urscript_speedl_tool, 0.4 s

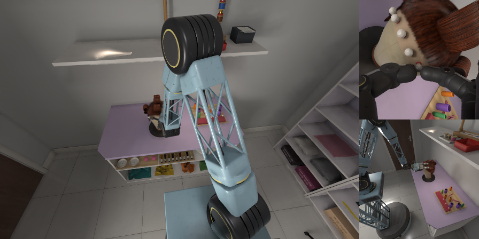R -124 714 665, -27 52 81, 41 -69 59, 4, tips 0 -15 158, 30 102 174, 0 12 160, -30 100 175. Base. Camera 939, 0 74 67, 100 0 0

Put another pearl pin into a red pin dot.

speedl(in_tool([0.002, 0.000, 0.012, 0.00, 0.00, 0.00]), a=5)
rq_move(255)
set_thumb([0.000, -0.003, 0.002])
set_index([0.000, -0.004, 0.003])
set_middle([0.000, 0.006, 0.003])
set_ring([0.000, 0.000, 0.000])
set_base([0.000, 0.000, 0.000])
